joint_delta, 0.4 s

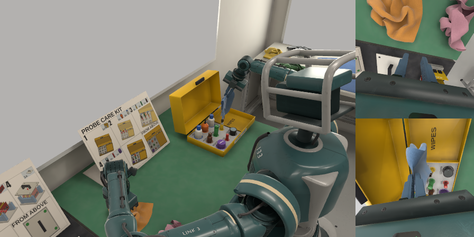R joints 102 77 -97 83 90 -74 87, 511 -518 1019, 36 0 -93, -92 -15 -36, 5. L joints 102 64 -106 105 94 -83 -51, 445 323 955, 1 0 -100, -100 0 -1, 30. Torso joints 393. Base. Camera -57 705 1753, 49 -67 -56, -81 -59 0

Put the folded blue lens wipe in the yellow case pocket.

R427430502316550593429502 B500500500
